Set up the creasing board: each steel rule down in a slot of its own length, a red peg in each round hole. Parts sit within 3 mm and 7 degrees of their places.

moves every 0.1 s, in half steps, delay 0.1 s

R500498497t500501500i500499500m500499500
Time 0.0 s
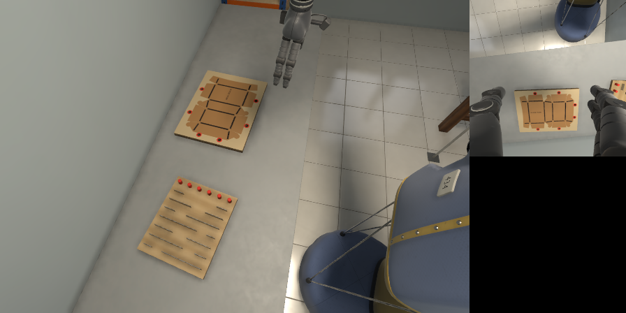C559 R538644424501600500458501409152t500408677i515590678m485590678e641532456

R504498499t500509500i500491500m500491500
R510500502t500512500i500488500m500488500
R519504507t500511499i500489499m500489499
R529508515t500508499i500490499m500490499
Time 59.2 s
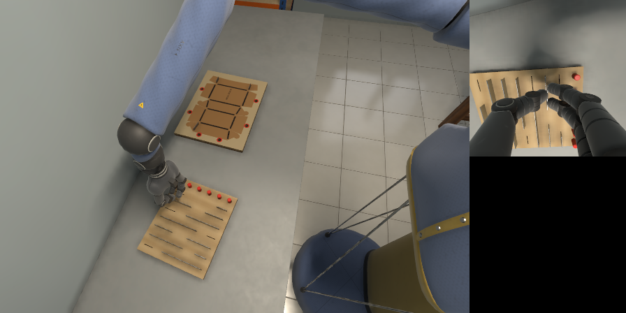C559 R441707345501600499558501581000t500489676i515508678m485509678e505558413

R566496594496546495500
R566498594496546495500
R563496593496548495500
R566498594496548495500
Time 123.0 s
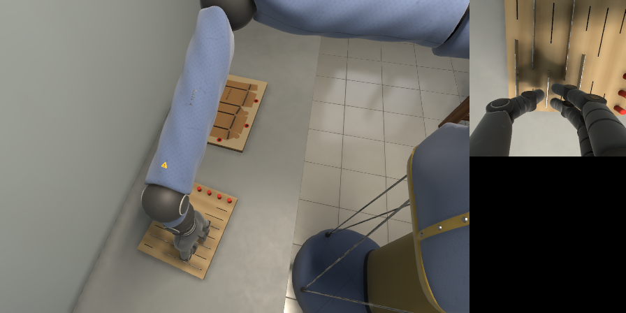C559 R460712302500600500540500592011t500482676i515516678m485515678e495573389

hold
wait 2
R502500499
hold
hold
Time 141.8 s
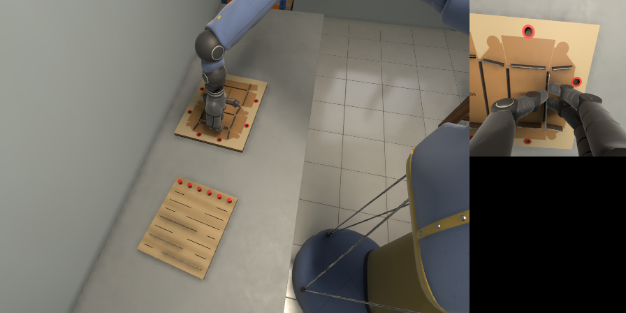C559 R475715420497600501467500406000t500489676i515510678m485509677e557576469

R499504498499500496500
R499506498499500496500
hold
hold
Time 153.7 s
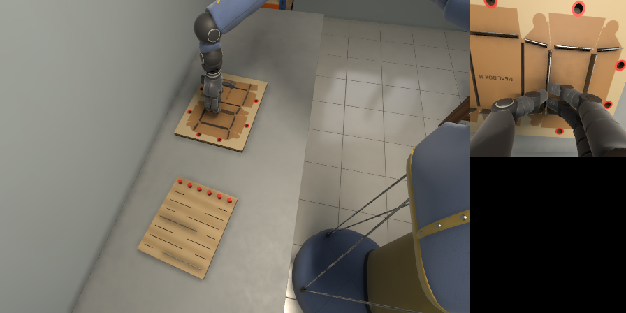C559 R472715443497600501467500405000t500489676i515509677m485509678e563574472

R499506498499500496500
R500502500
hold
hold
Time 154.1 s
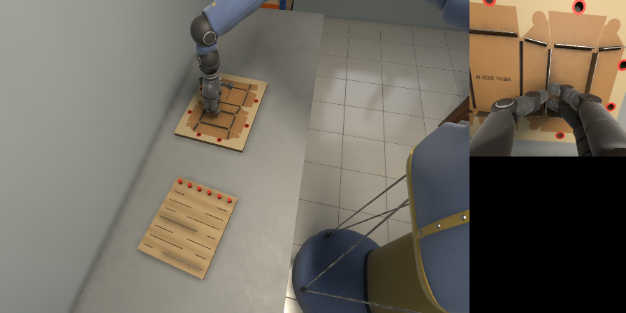C559 R472716443500600500467500405000t500489676i515509677m485509678e561575471

hold
Rt500504499i500496499m500497499
R500494497t500499500i500499500m500499500
Rt500499500i500502500m500502500
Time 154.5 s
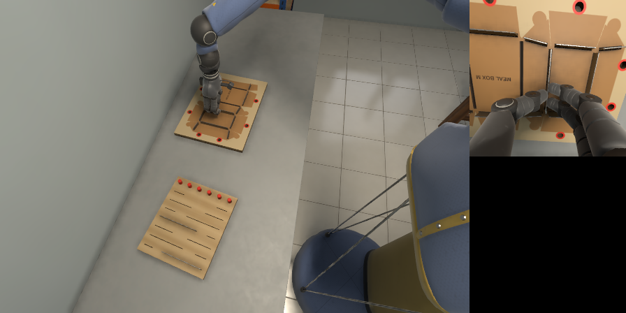C559 R472716443500600500467500405000t500488676i515510678m485509678e561575471

R502492499t500497500i500503500m500503500
R502488499t500497500i500504500m500504500
R503482497i500504500m500505500
R503476497t500498500i500503500
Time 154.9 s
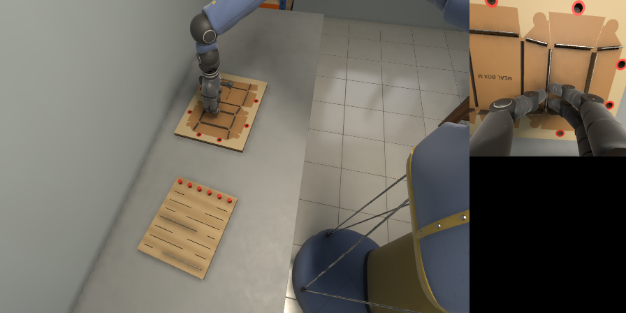C559 R472714443499600500467500405006t500485677i515513678m485513678e562574472

R502470496t500498500i500502500
R498466486i500502500
R495464473m500501500e488484495
R490468454
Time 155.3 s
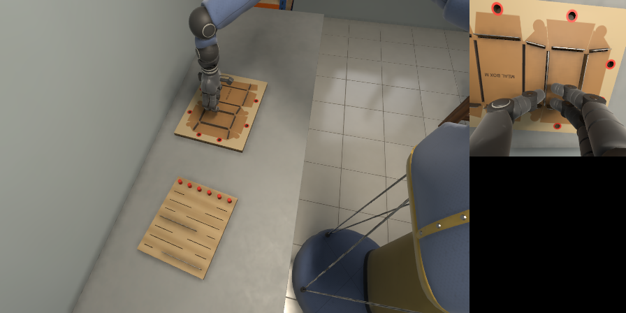C559 R471708441499600500467500405010t500483677i515516678m485515678e562570472

R486476433500502497500
R481484409
R474490388500502500500
R474494378e431504456
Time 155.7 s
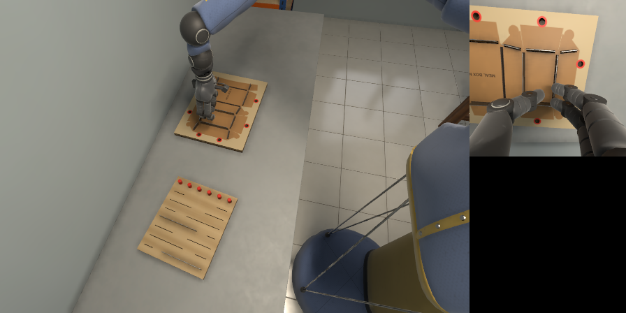C559 R466704422500600500466500406011t500483677i515516678m485516678e552571466

R474496378500502500500e426502450
R474496378e429510447
R475498380500502500500e432518445
R473496381e433514439
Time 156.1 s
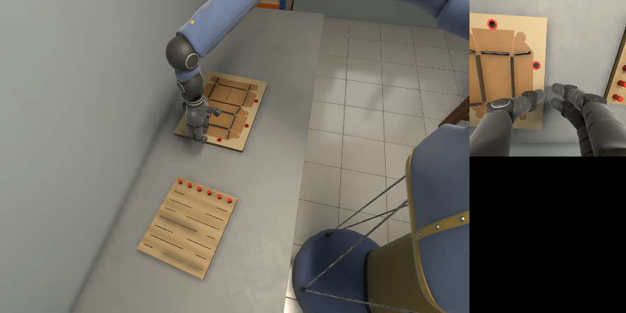C559 R460704395500600500465500406011t500483677i515516678m485516678e536572454

R473496381500502500500e432514435
R472496380498504501500e436512433
R476500379e434518428
R472494380e434514422
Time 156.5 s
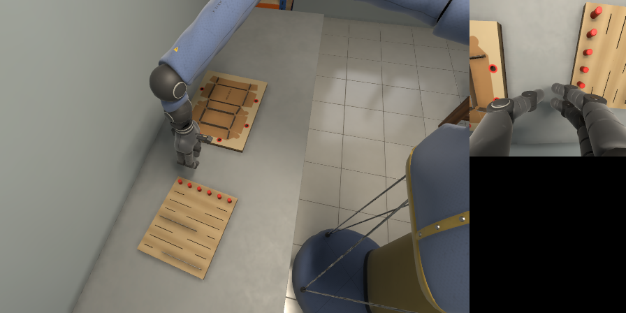C559 R453704368500600500463500407011t500483677i515516678m485516678e521573438

R474498378500502500500e438518417
R472502380e445518416
R473506381e445520413
R477514389498502501500e449524412
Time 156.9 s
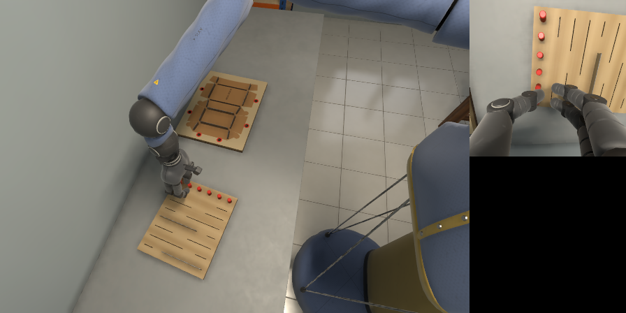C559 R446705342500600500462500408011t500483677i515516678m485516678e508576418

R480516399
R480514417500502503500
R488522437
R491516458
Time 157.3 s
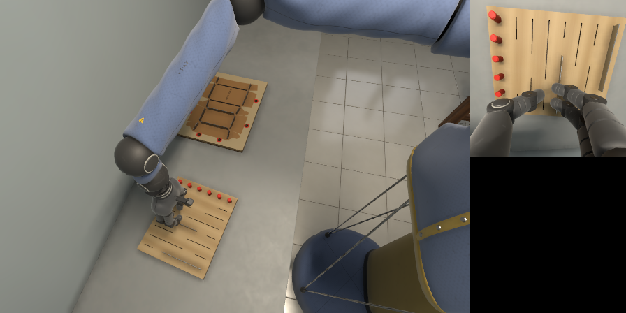C559 R442710323500600500460500408011t500483677i515516678m485516678e500582403

R494510474
R498504486
hold
hold
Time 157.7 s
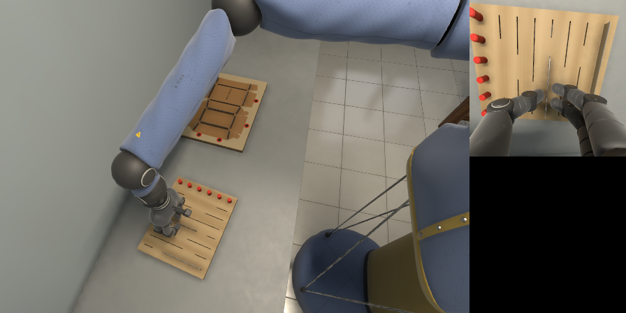C559 R441712320500600500460500408011t500483677i515516678m485516678e499583400

hold
hold
R502512499
R502524499
R503522497
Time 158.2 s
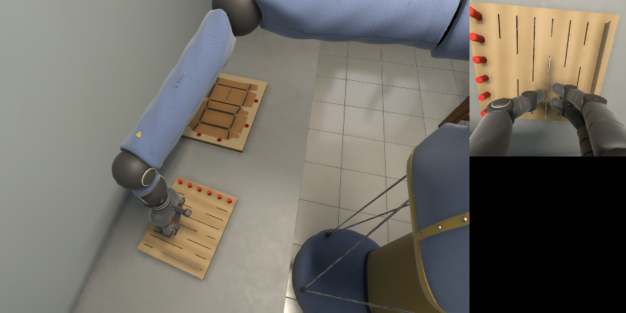C559 R441714320500600500460500408011t500483677i515516678m485516678e499585399

R502514496
R500510497
R502506499
hold
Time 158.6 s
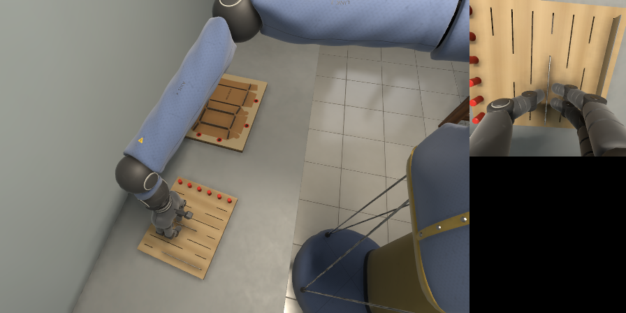C559 R441718320500600500460500408011t500483676i515516678m485516678e499587399

hold
Rt500504500i500495500m500495500
hold
Rt500504500m500495500
Rt500505500i500495500m500495500
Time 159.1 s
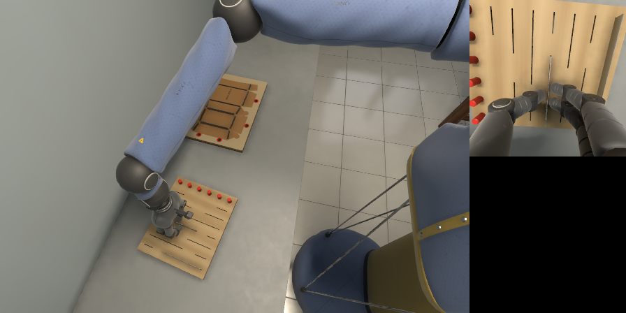C559 R441718320500600500460500408004t500485677i515512678m485512678e499587399

Rt500505500i500495500m500495500
Rt500505500m500499500
Rt500502499i500499499m500498499
Rt500506497i500496498m500496498
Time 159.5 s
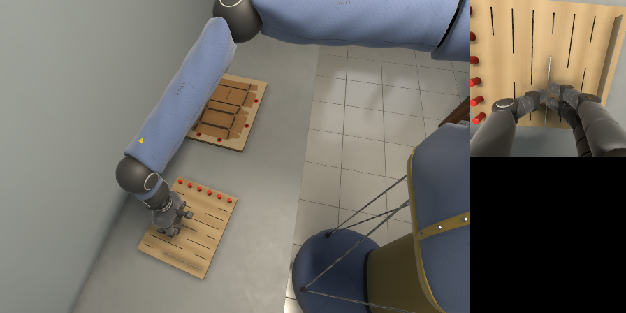C559 R441717320500600500460500408000t500488677i515510679m485510679e499587399

Rt500509495i500493496m500492496
Rt500510496
R502496496i500493497e497496497
R502488496t500509496
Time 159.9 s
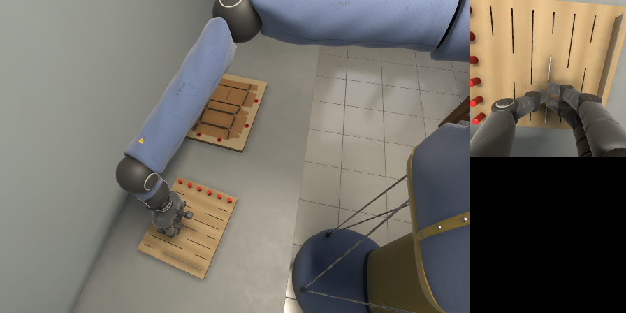C559 R441718320500600500460500408000t500489676i515509678m485509678e499587398

R502478499
R502472499
R504468505
R507464515
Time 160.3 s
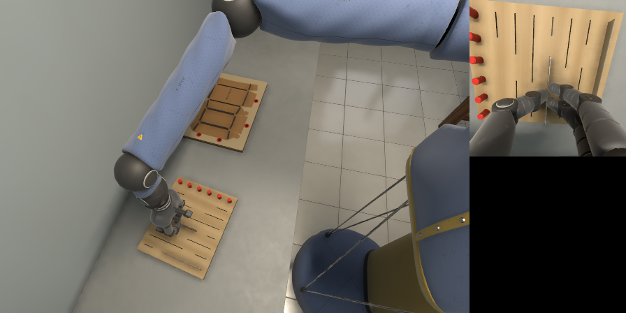C559 R441712320499600500460500408000t500489676i515509678m485509678e499583400

R511468532
R516474550
R522482573e527484561
R530488598500498500500e537482578
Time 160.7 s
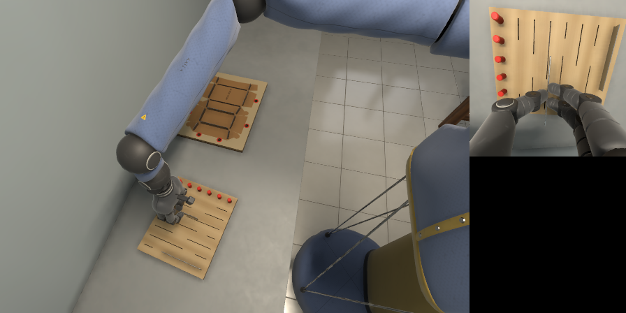C559 R445707332499600500460500408000t500489676i515509678m485509678e504579411

R534492612e550488591
R537496615500498500500e556494591
R534496612e558490584
R537502612502498499500e560494580
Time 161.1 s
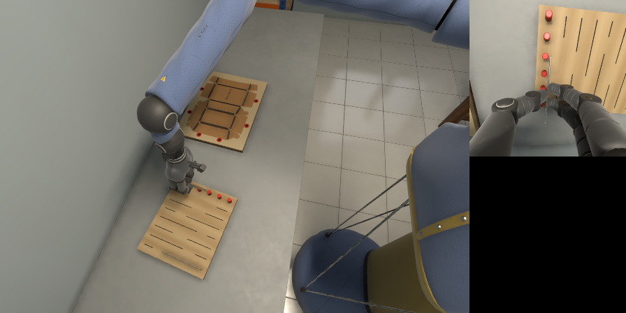C559 R453707357499600500462499408000t500489676i515509678m485509678e517576432

R533494614
R537498612
R533494614501498502500
R534498615e569490567
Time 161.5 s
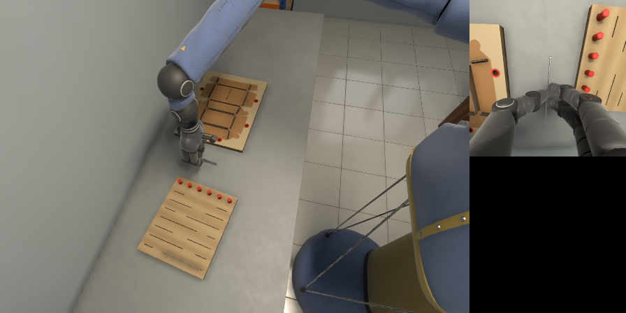C559 R460706383498600500463499407000t500489676i515509678m485509678e532574450

R534498615e570486561
R533496611500498500500
R534498612503498500500
R536498614503498500500e572496552
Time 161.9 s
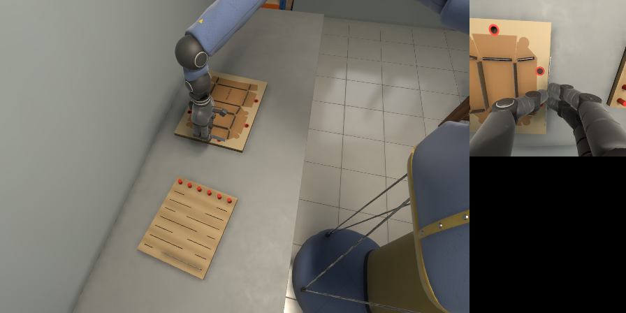C559 R468706409498600501464500407000t500489676i515509678m485509678e549572463

R534496615
R534498612e571500544
R532500609501498502500e562496537
R530504600e556500529
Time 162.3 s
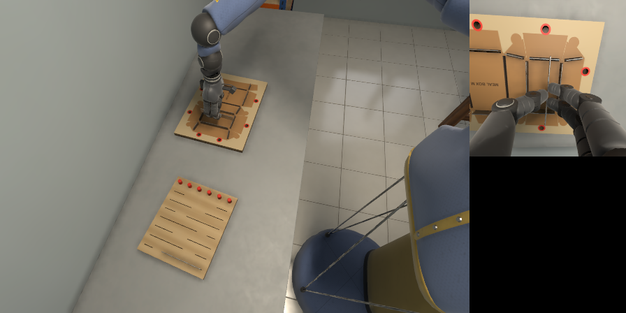C559 R475707435497600501466500406000t500489676i515509678m485509678e565571473

R527504585e543502524
R523510567e533508517
R514504548
R509502529
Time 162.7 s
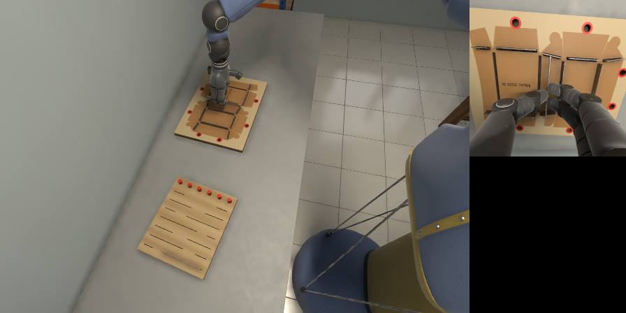C559 R480709451497600501466500406000t500489676i515509678m485509678e573571477

R507500515501500502500
hold
hold
R500496497
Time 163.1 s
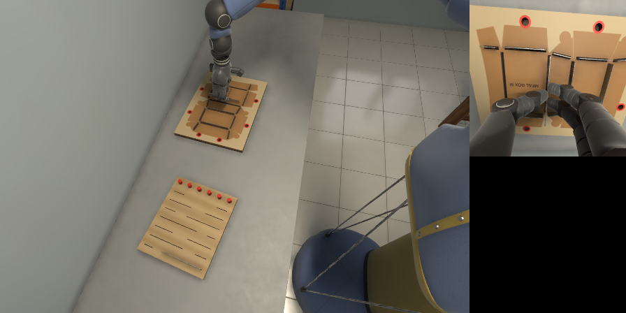C559 R481710454496600501466500406000t500489676i515509678m485509678e575571478

hold
R503502497e490500498
R503512497500498500500e486502496
R500514497
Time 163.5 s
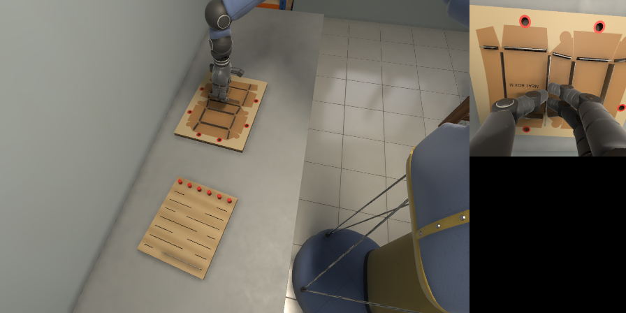C559 R481711454497600501467500406000t500489676i515509678m485509678e574570478

R502514499
R502508499
R503504497
R505500496
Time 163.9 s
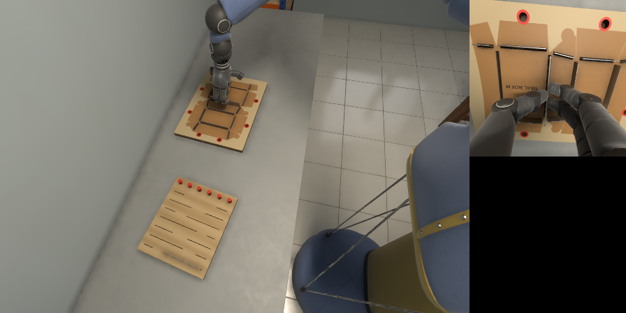C559 R481714454497600501467500406000t500489676i515509678m485509678e573572477

hold
R505498496
R503500497500500497500
R500504500499500496500
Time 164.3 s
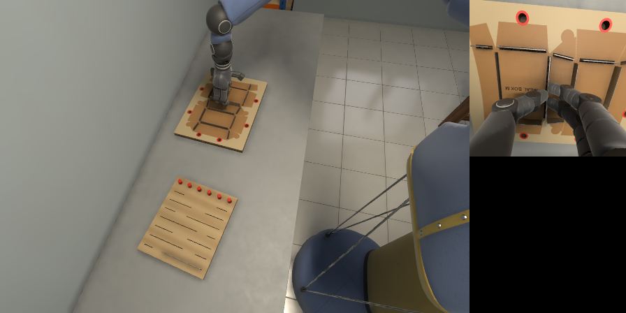C559 R481715454497600501467500406000t500489676i515509678m485509678e573572477

R499506498499500496500
R499504498499500496500
hold
hold
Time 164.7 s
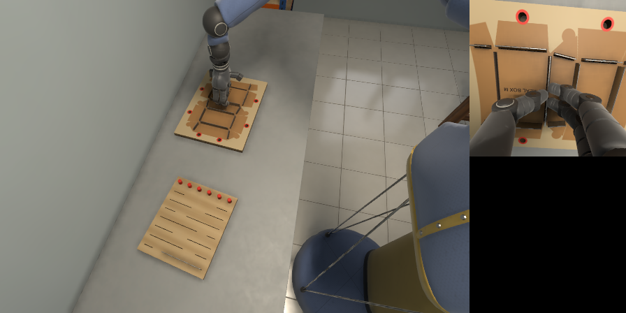C559 R481716454500600500467500406000t500489676i515509678m485509678e570573476

hold
Rt500504498i500496499m500496499
R500494497t500499500i500499500m500499500
Rt500499500i500501500m500502500
R500492497t500498500i500503500m500503500
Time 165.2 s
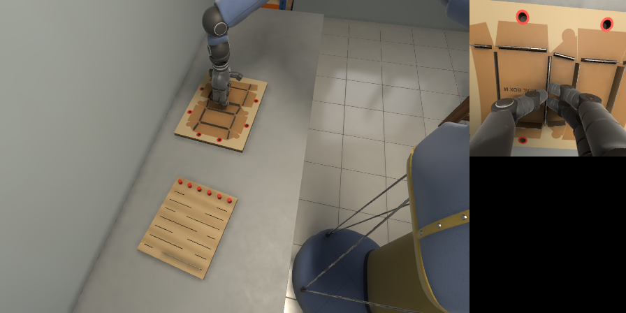C559 R481716454500600500467500406000t500487677i515510678m485510678e570573476

R503488497t500497500i500504500m500504500
R503482497t500497500i500504500m500504500
R502474499t500497500i500504500m500504500
R502468496t500498500
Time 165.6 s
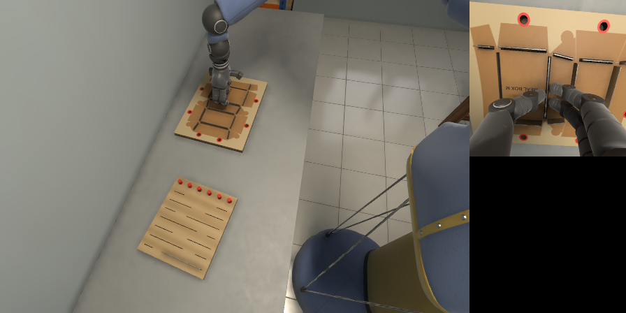C559 R481713454500600500467500406007t500484677i515514678m485514678e572571477

R500466484
R497466471
R490470451
R486476428e466492484
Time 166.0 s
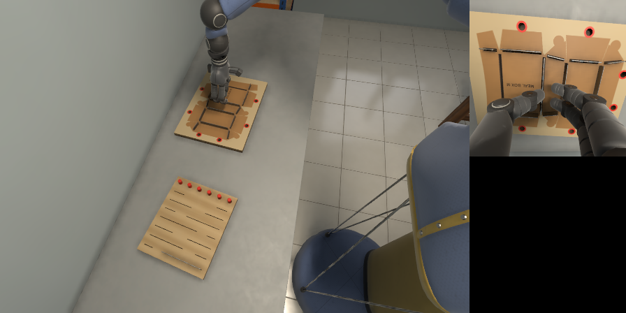C559 R480706448500600500467500406010t500483677i515516678m485515678e571569476

R482484398500502500500e450494474
R478490377e439502471
R476494369500502500500e431510461
R476496369e426512458
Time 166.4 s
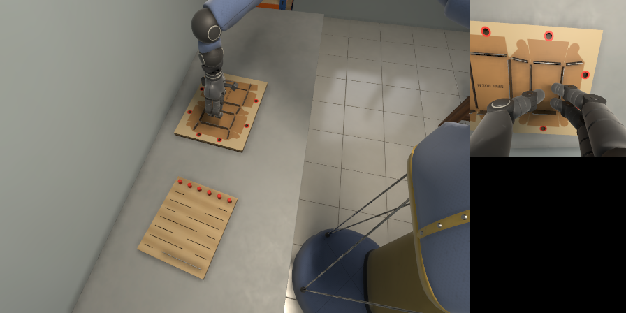C559 R474704423500600500465500406010t500483677i515516678m485516678e558568469

R476496369e423510452
R477496367500502500500e421514446
R477498367e421518441
R476498369e423516437
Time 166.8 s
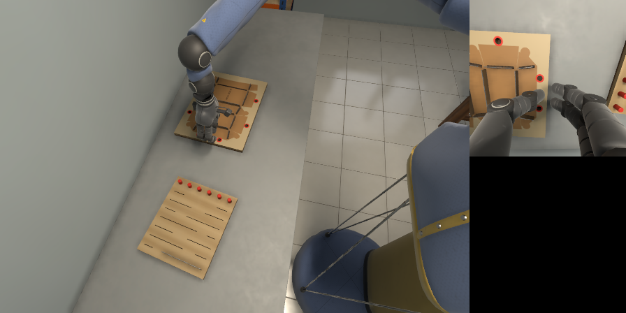C559 R469704394500600501464501407010t500483677i515516678m485516678e540570457

R474496367e424514431
R476496369500502500500e424516425
R476496369e425516420
R476498369498502501500e429514416
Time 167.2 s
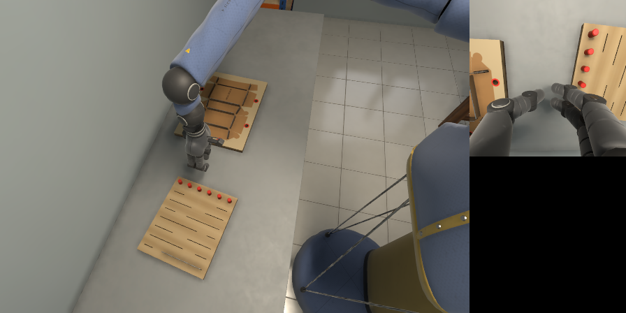C559 R462704364500600501463501407010t500483677i515516678m485516678e522573440

R476498369e435516414
R473494369498502501500e436512408
R477502367500502500500e438520401
R477500370e442522397
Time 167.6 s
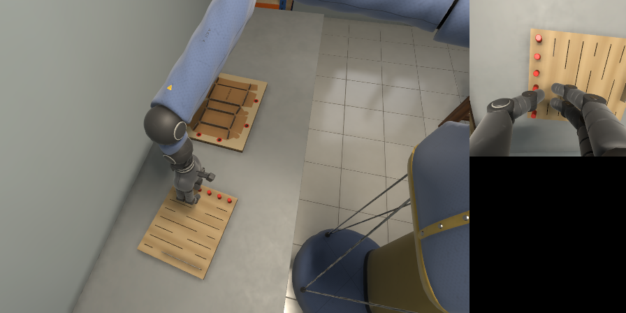C559 R456705335500600500462501407010t500483677i515516678m485516678e507576418

R474498370e447518393
R477508370498502501500e454522395
R478510377e461524397
R480514389e466526398
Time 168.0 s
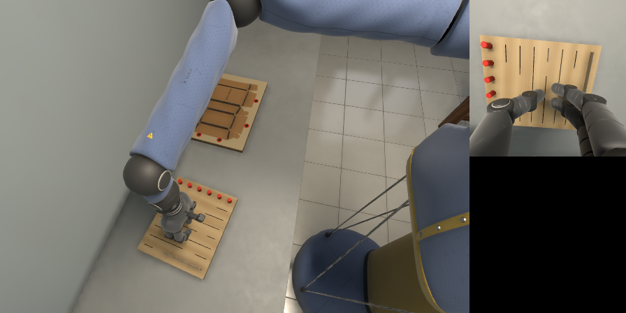C559 R450706307501600500461500408010t500483677i515516678m485516678e497580394

R484518409e477524417
R489522431e484524435
R493518454
R495512473501502502500
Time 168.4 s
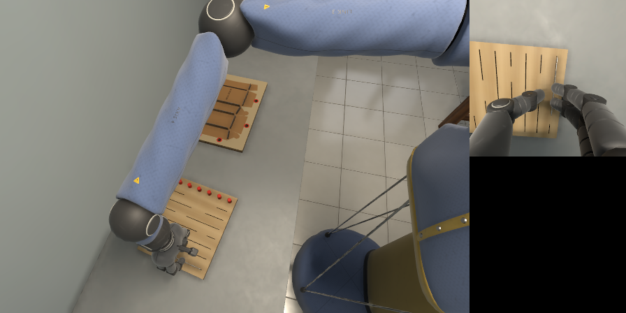C559 R447711291500600500461500408010t500483677i515516678m485516678e493584379

R500504487
R502500496498500501500
hold
hold
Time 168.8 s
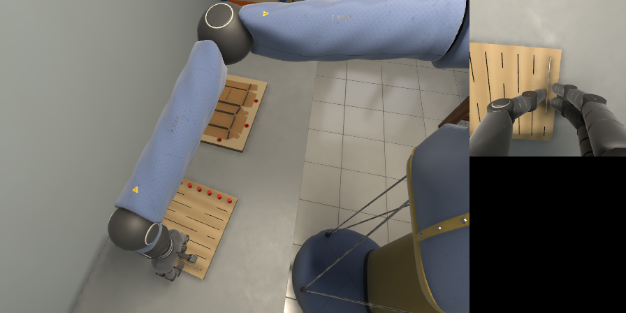C559 R447712290500600500460500408010t500483677i515516678m485516678e493585377

hold
R502498496
hold
R503500497
hold
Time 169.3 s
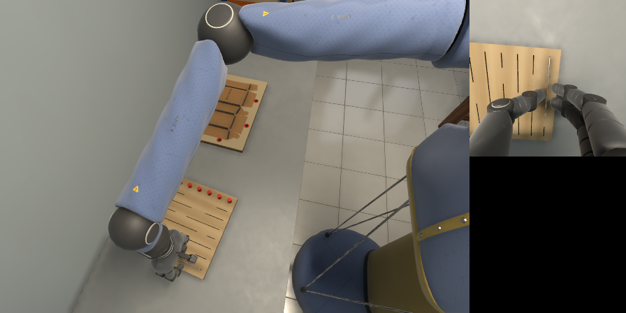C559 R447712289500600500460500408010t500483677i515516678m485516678e493585377

hold
hold
R500510497
R500524497
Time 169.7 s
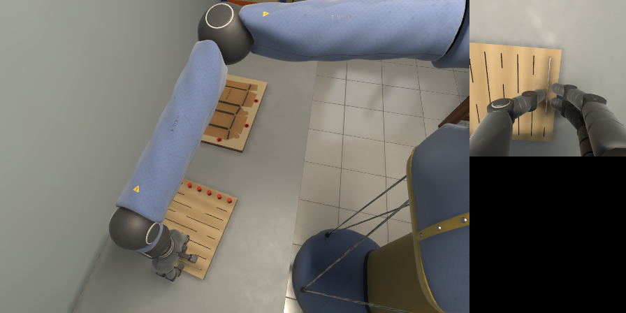C559 R447713289500600500460500408010t500483677i515516678m485516678e493585377

R500524497
R500514497
R500508497
R502504499
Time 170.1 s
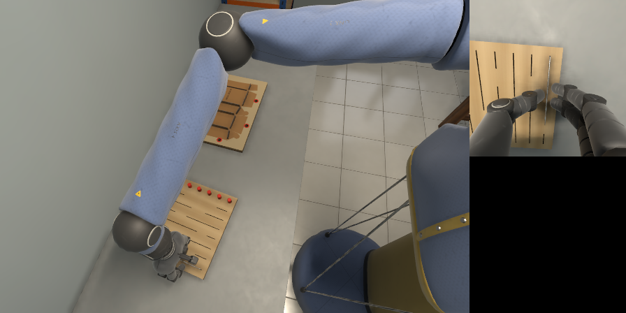C559 R446717289500600500460500408010t500483677i515516678m485516678e493588376

hold
R503500497
Rt500499500
hold
Rt500503500i500496500m500496500
Rt500504500i500495500m500495500
Rm500495500
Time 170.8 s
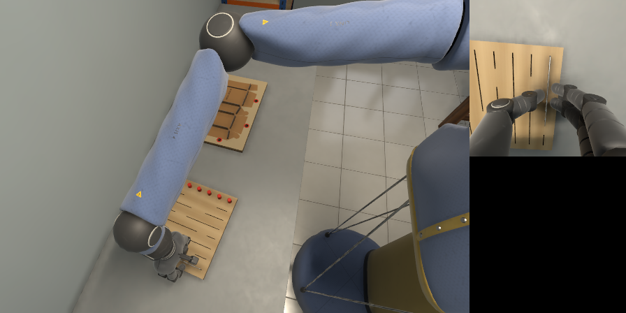C559 R447717289500600500460500408008t500484676i515514678m485514678e493589376

Rt500505500i500495500m500495500
R500500497i500495500m500495500
Rt500505500
Rt500501499i500499499m500499499
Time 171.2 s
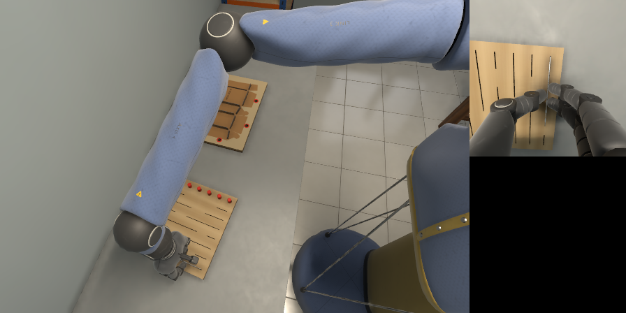C559 R447717290500600500460500408000t500487677i515509679m485509679e493589376

Rt500505497i500497498m500497498
Rt500509496i500494497m500494497
Rt500510496i500493497m500493497
hold
